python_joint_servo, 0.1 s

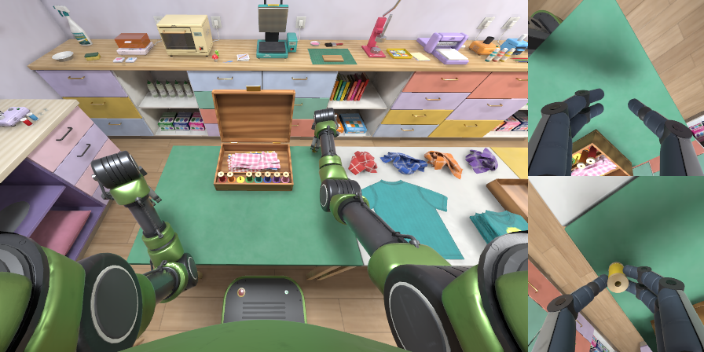R joints 2 45 56 -16 -63 -155, 781 -274 839, 0 0 -100, -91 42 0, 17, tips 0 -17 145, 12 18 146, -12 16 146. L joints 24 9 139 -16 -110 -167, 414 402 962, 0 0 -100, 67 74 0, 33, tips 0 26 145, 12 -25 146, -12 -24 146. Torso joints 538. Base. Head 0 55. Camera 107 0 1532, 57 0 -82, 0 -100 0
right.servo_j([0.038, 0.780, 0.970, -0.280, -1.104, -2.705])
right.gripper.move(0.017)
right.move_thumb(0.000, -0.017, 0.145)
right.move_index(0.012, 0.018, 0.146)
right.move_middle(-0.012, 0.016, 0.146)
left.servo_j([0.426, 0.162, 2.422, -0.276, -1.913, -2.914])
left.gripper.move(0.033)
left.move_thumb(0.000, 0.026, 0.145)
left.move_index(0.012, -0.025, 0.146)
left.move_middle(-0.012, -0.024, 0.146)
torso.move(0.538)
base.move(0.000, 0.000, 0.000)
head.move(-0.002, 0.961)

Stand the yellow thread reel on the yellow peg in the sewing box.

right.servo_j([0.038, 0.789, 1.024, -0.266, -1.163, -2.734])
right.gripper.move(0.002)
right.move_thumb(0.000, -0.010, 0.142)
right.move_index(0.012, 0.012, 0.144)
right.move_middle(-0.012, 0.010, 0.144)
head.move(-0.002, 0.960)
